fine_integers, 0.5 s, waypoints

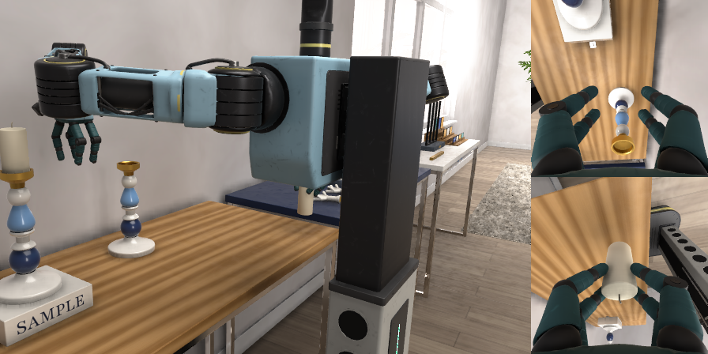R 248 -363 140, 7 36 -93, -99 17 0, 27, tips 19 -22 130, 19 22 131, -19 23 131, -19 -23 131. L 559 195 280, 0 0 -100, 100 -6 0, 56, tips 19 36 131, 19 -36 131, -19 -36 131, -19 36 131. Base. Camera -385 826 485, 54 -81 -23, -83 -56 3
24788,-36262,14020,-18218,21639,3447,2730,1880,-2172,13047,1857,2178,13062,-1857,2256,13068,-1857,-2284,13064,55891,19456,28045,22865,21507,4,5583,1861,3610,13089,1857,-3593,13067,-1857,-3619,13085,-1857,3561,13084,0,0,0

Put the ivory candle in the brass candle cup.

39319,-25307,23472,-18210,21607,3517,1234,1856,-1245,12798,1857,610,12515,-1857,729,12593,-1857,-745,12603,55970,19446,27995,22863,21505,-6,5604,1857,3616,13085,1857,-3650,13069,-1857,-3637,13087,-1857,3659,13086,-18,8,-2
